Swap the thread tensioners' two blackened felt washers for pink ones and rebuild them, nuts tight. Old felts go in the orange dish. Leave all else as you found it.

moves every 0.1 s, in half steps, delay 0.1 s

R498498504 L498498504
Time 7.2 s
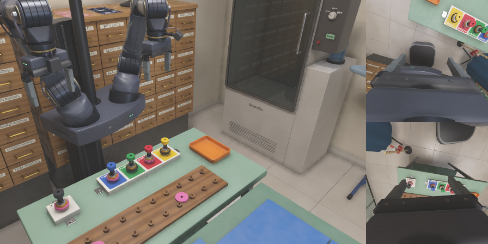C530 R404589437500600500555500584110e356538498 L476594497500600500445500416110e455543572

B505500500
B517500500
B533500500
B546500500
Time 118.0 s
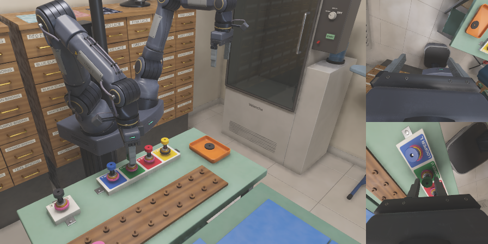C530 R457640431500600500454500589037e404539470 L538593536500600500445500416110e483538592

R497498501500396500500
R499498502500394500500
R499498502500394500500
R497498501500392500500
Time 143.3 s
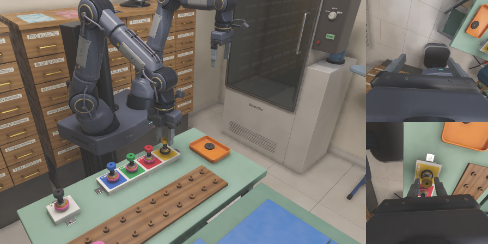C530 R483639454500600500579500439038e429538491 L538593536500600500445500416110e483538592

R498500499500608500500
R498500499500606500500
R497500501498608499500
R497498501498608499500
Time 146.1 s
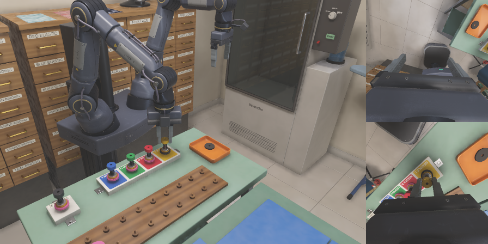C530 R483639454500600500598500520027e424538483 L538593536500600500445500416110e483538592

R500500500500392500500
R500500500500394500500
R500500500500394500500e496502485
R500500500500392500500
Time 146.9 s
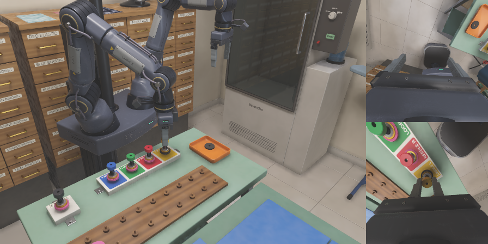C530 R483639454500600500475500597027e419540474 L538593536500600500445500416110e483538592

R500500500500392500500
R499500502500392500500
R499500502500394500500
R499500502500390500500
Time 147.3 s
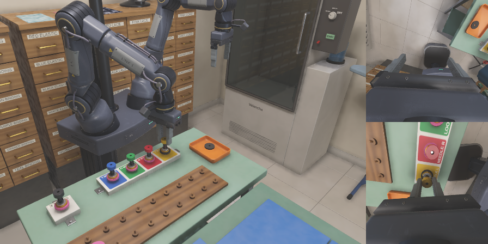C530 R483639454500600500412500548027e417541470 L538593536500600500445500416110e483538592

R499500502500390500500
R499500502500390500500
R499500502500394500500
R499500502500394500500e498504490
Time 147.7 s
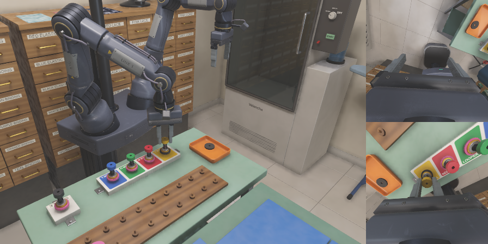C530 R483639454500600500405500469027e416542466 L538593536500600500445500416110e483538592

R499500502500392500500
R499500502500390500500
R499500502500414500500
R497500501500460500500
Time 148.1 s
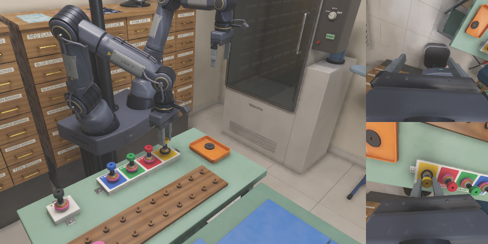C530 R483639454500600500457500410027e415543464 L538593536500600500445500416110e483538592

hold
hold
hold
R497500501500500500510
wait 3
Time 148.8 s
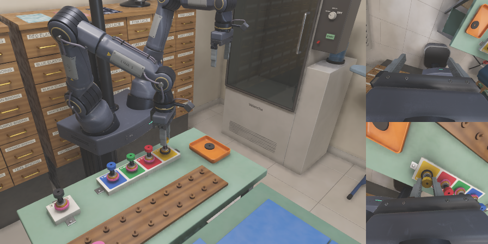C530 R483639454500600500474500403027e414544463 L538593536500600500445500416110e483538592

hold
hold
R499498502500526500500
R499498502500568500500
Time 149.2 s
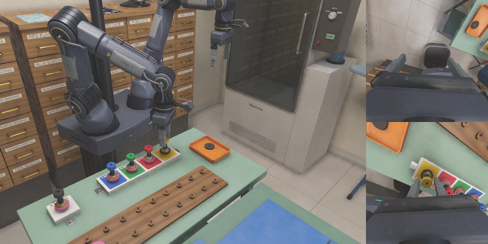C530 R483639454500600500474500403037e414544463 L538593536500600500445500416110e483538592

R500498500500598500500
R500498500500606500500
R499500502500610500500
R497500501498606499500
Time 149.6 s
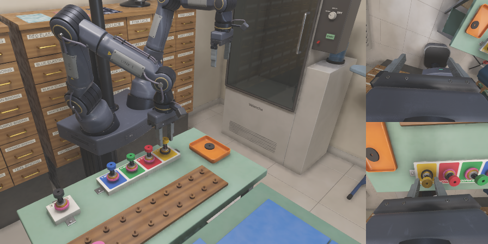C530 R483639454500600500421500438037e416543465 L538593536500600500445500416110e483538592

R497498501500608500500
R497498501500610500500
R499498502500608500500e510494522
R499498502500608500500
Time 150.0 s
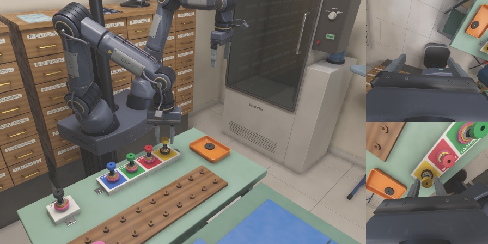C530 R483639454500600500401500514037e417541468 L538593536500600500445500416110e483538592

R499498502500610500500
R498500499500608500500
R498500499500608500500
R497498501500608500500
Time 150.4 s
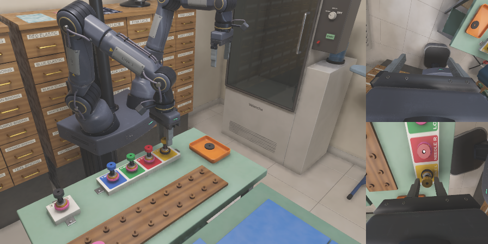C530 R483639454500600500442500582037e418540472 L538593536500600500445500416110e483538592

R499498502500610500500
R499500502500608500500
R497500501500606500500
R497498501500610500500e515494526
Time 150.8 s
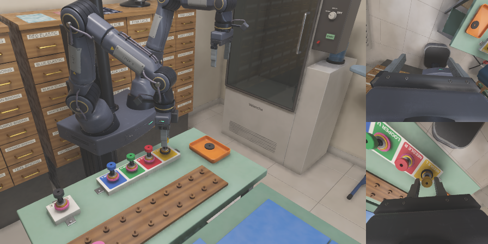C530 R483639454500600500519500598037e420539476 L538593536500600500445500416110e483538592

R499498502500608500500
R499498502500606500500
R497498501500608500500
R497500501500608500500
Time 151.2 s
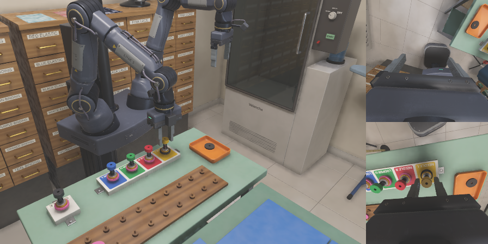C530 R483639454500600500584500554037e423538481 L538593536500600500445500416110e483538592

R497500501500608500500
R498498499500608500500
R498498499500608500500
R499500502500608500500e525502537
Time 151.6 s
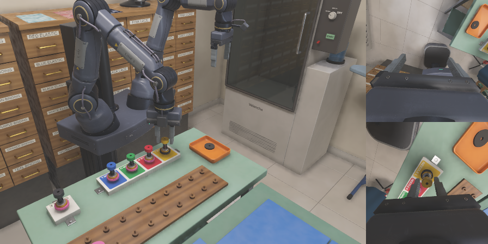C530 R483639454500600500597500475037e426538487 L538593536500600500445500416110e483538592

R499500502500610500500
R497498501500606500500
R497498501500606500500
R497500501500608500500
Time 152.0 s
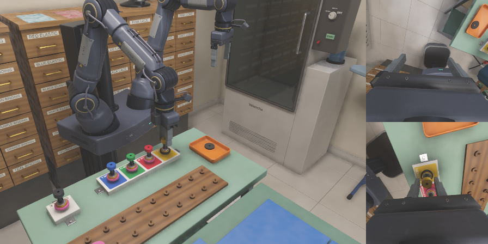C530 R483639454500600500548500412037e431539495 L538593536500600500445500416110e483538592

R498500499500606500500
R499498502500608500500
R499498502498584499500
R497498501498542499500
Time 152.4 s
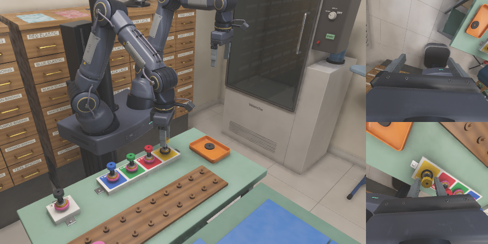C530 R483639454500600501471501404037e437541504 L538593536500600500445500416110e483538592

hold
R498500499
R498500499500500500463
hold
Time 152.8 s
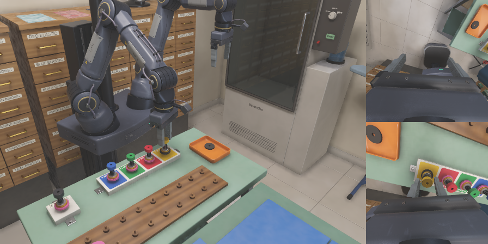C530 R483639454500600500453500412037e439542506 L538593536500600500445500416110e483538592

hold
hold
hold
hold
